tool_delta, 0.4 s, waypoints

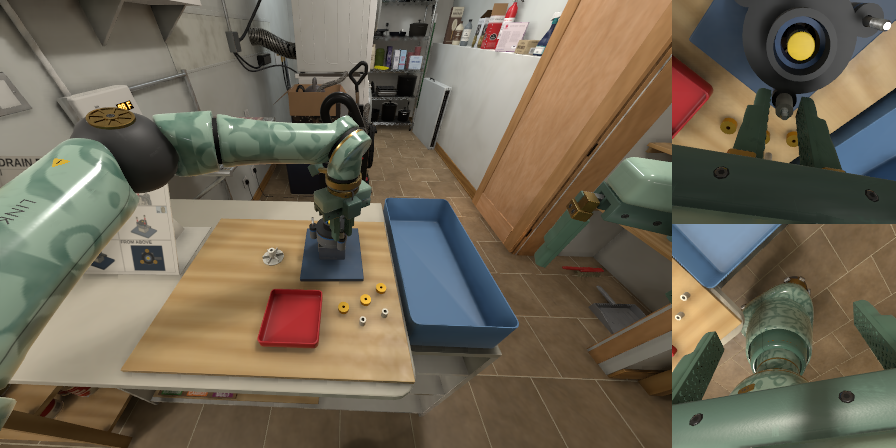R 310 209 155, 0 100 0, 88 0 -47, 110. L 14 358 385, 0 100 1, 86 0 50, 23. Camera 493, 0 65 76, 100 0 0

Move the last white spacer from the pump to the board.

R500500500 L500500498500500500486
